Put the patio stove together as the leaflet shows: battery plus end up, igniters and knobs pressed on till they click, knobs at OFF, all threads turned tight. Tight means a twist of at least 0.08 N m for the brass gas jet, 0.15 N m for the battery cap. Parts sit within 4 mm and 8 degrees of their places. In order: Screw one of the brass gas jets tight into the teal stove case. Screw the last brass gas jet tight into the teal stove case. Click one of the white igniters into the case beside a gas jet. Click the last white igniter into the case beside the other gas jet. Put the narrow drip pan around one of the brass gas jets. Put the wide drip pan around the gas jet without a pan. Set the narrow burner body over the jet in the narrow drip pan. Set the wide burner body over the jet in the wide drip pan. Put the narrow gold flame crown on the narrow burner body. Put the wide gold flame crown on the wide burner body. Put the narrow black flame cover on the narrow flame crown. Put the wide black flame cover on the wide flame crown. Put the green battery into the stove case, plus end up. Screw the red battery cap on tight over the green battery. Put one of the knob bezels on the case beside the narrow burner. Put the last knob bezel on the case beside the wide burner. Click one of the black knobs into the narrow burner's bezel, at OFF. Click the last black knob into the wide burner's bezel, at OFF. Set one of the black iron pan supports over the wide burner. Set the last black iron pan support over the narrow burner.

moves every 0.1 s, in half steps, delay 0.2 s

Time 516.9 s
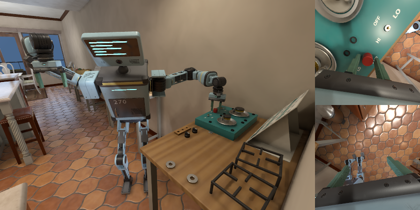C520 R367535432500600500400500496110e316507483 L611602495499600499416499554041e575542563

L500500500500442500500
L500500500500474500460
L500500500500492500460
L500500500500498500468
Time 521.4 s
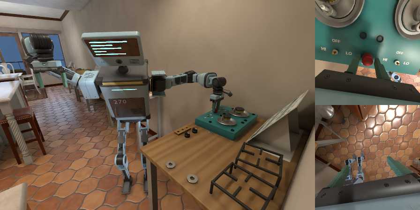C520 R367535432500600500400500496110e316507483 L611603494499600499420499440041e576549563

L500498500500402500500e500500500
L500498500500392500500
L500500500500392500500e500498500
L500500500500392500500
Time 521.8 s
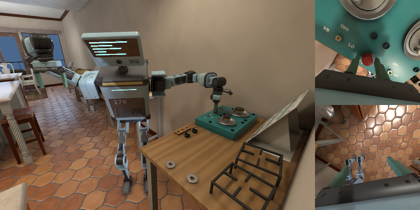C520 R367535432500600500400500496110e316507483 L611602494499600499462499407041e576549563

L500500500500392500500e500498500
L500500500500392500500
L500500500500392500500e500496500
L500500500500392500500
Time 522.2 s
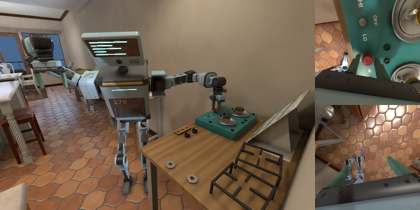C520 R367535432500600500400500496110e316507483 L611602494499600499542499409041e575548563

L500500500500392500500e500498500
L500500500500392500500
L500500500500392502500
L500500500500392502500e500496500
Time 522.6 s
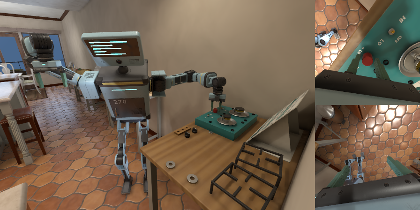C520 R367535432500600500400500496110e316507483 L611602494499600499595500469041e575547563

L500500500500392500500
L500500500500392500500e500500500
L500498500500392500500
L500500500500392500500
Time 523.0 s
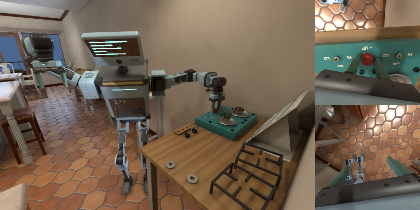C520 R367535432500600500400500496110e316507483 L611602495499600499588501548041e575546563

L500500500500412500500e500494498
L500500500500446500500
L500500500500474500460
hold
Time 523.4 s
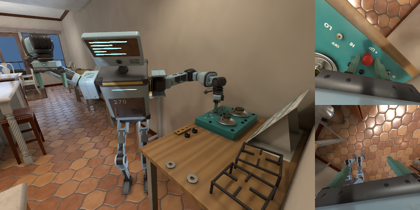C520 R367535432500600500400500496110e316507483 L611602494499600499536501593041e575545563

L500500500500498500500
hold
hold
hold
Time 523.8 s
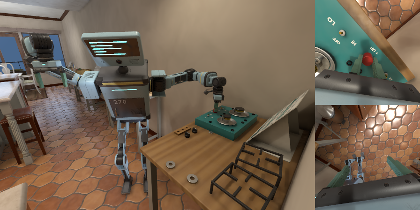C520 R367535432500600500400500496110e316507483 L611602494499600499529501596028e575544563

L500500500500544500500
L500500500500588500500e500508502
L500500500500604500500
L502500500500604500500e502508498
L502500500500604500500
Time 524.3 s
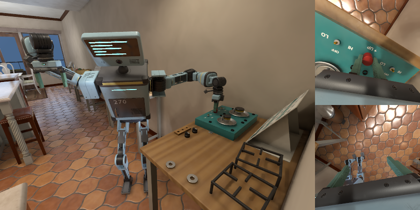C520 R367535432500600500400500496110e316507483 L611602494499600499566501575028e575545563

L502500500500604500500e500510502
L502500500500604500500
L502500500500606500500
L502500500500606500500e500506500
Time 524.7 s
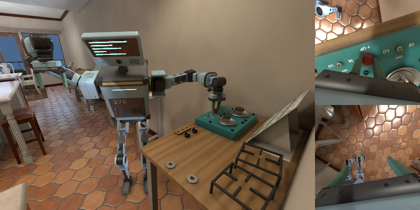C520 R367535432500600500400500496110e316507483 L611602494499600499600501507028e575547563

L502500500500604500500
L502500498500604500500e502508498
L502500498500604500500
L502500498500604500500e502506498
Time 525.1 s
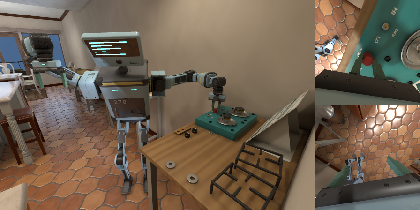C520 R367535432500600500400500496110e316507483 L611602494499600499575500433028e575547563

L502500498500606500500
L500500498500608500500e500504500
L498500498500608500500
L498500498500608500500e500504500
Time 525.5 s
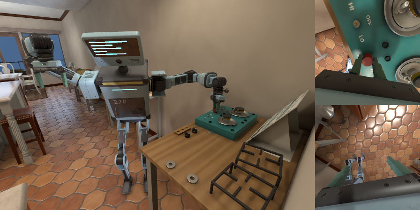C520 R367535432500600500400500496110e316507483 L612602494499600499507499400029e576548563

L498500498500604500500
L498500498500588500500e500508502
L498500498500566500500
L500500498500538502500
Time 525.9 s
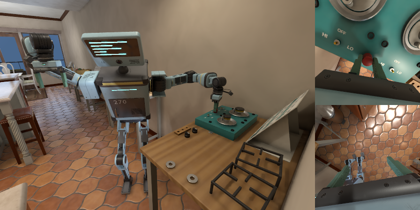C520 R367535432500600500400500496110e316507483 L611602494499600499436499423030e576549563

hold
hold
hold
L498500498500502500513
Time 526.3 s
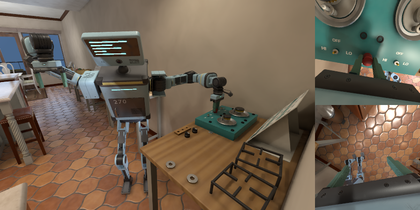C520 R367535432500600500400500496110e316507483 L611602494499600500421499439028e576550563

hold
hold
hold
L500490500
L500472498
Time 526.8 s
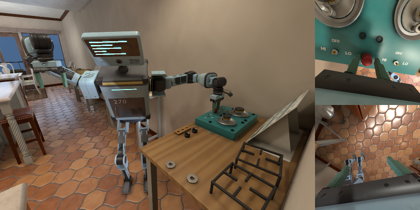C520 R367535432500600500400500496110e316507483 L611602494499600500420499440041e576550563

L491462484
L476466461
L461476436e524502461
L450484413e533506444
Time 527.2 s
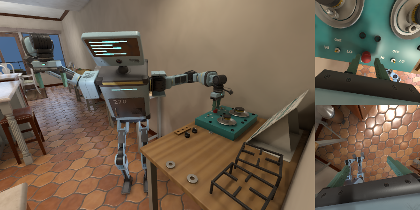C520 R367535432500600500400500496110e316507483 L610597493499600499420499440041e577548562

L443490399498500500500e535502432
L437494393e536502420
L435500393500498500500e535504410
L435500391e531506397
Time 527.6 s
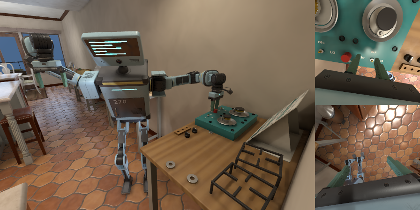C520 R367535432500600500400500496110e316507483 L600593475499600499420499440041e583549550

L435502391
L437500391
L437500393498498500515
L435502393
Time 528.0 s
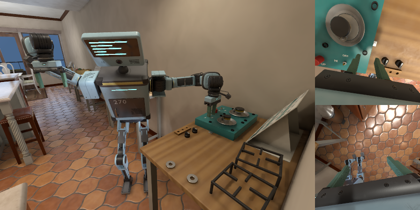C520 R367535432500600500400500496110e316507483 L585593452499600500421499439041e590550528

L435502391
L435502391500500500500e482508383
L435500393500498500500e472500384
L435500393e462502386
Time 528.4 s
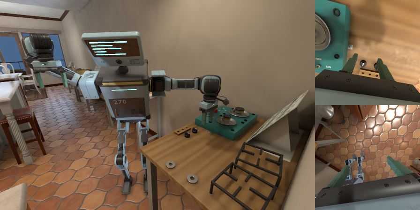C520 R367535432500600500400500496110e316507483 L573593431499600499421499438056e589553502

L435504393
L435506393
L439506397
L443506403
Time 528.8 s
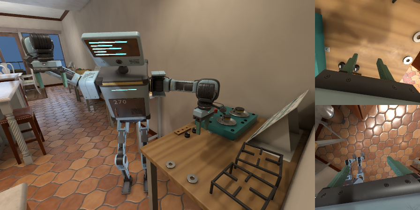C520 R367535432500600500400500496110e316507483 L557593405499600500422499438056e581554477

L450506415
L459508430500498500500
L469510446
L478512461498500500500
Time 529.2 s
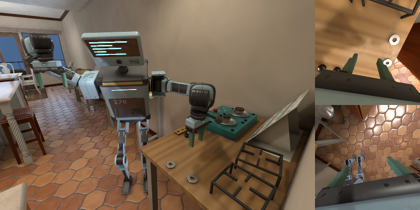C520 R367535432500600500400500496110e316507483 L543595384499600500422499438056e566554457

L489508475
L497504490
hold
hold
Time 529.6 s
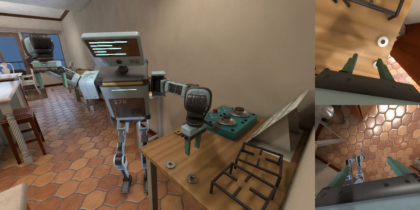C520 R367535432500600500400500496110e316507483 L538597375499600500422499437056e557554449

B505499500
B517496500
B530493499
B538492499
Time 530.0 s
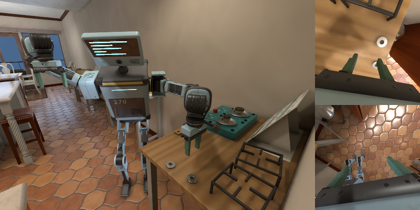C520 R367534431500600500400500496110e316507482 L538596374499600499422499437056e557554448

B535493499
B522496500
hold
hold
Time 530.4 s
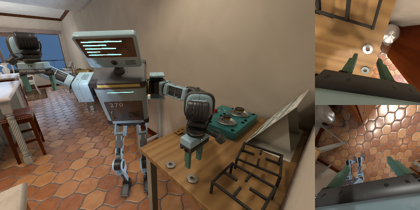C520 R364535414500600501400500496110e314507468 L535597356499600500422499437056e554554433

hold
hold
hold
hold
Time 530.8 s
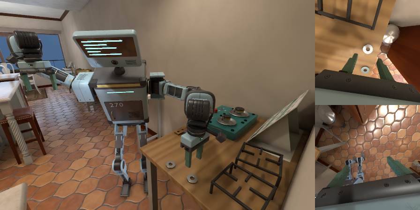C520 R364535416500600500400500496110e314507467 L535596358499600499422499437056e554554432

hold
hold
hold
hold
